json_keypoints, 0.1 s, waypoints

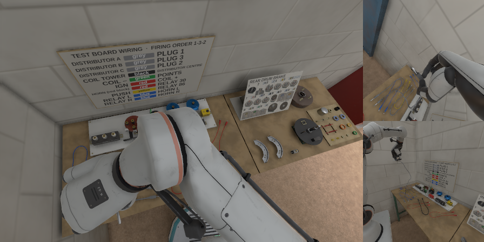R 380 480 541, 15 7 -99, -43 90 0, 0, tips 27 51 155, 27 78 158, 10 64 89, -14 61 79, -31 59 72. Base. Camera 360 365 989, 43 -14 -89, -9 -99 11
{"arm": {"points": [361.2, 471.7, 658.8, 383.9, 471.1, 540.6, 375.2, 489.1, 540.5], "thumb": [26.6, 51.0, 155.5], "index": [27.0, 78.4, 157.7], "middle": [9.6, 64.2, 89.1], "ring": [-14.2, 61.4, 79.4], "little": [-31.1, 59.2, 72.1]}, "base": [0.0, 0.0, 0.000]}

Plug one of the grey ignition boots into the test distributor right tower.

{"arm": {"points": [357.6, 477.5, 628.7, 379.9, 477.2, 510.3, 371.2, 495.4, 510.3], "thumb": [29.1, 74.3, 141.7], "index": [29.9, 58.2, 145.4], "middle": [9.6, 64.1, 89.2], "ring": [-14.3, 61.6, 79.3], "little": [-30.5, 59.1, 72.2]}, "base": [-0.1, 0.1, 0.000]}
